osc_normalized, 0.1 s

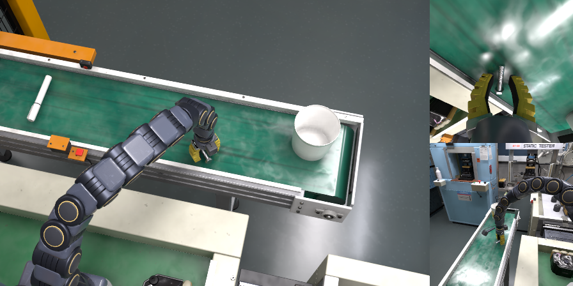R 419 -191 17, -1 0 -100, 67 -75 0, 29. Camera -125 -337 1252, 42 9 -90, 22 -98 0

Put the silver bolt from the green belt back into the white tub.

[0.000, 0.000, 0.000, 0.000, 0.000, 0.000, 0.96]
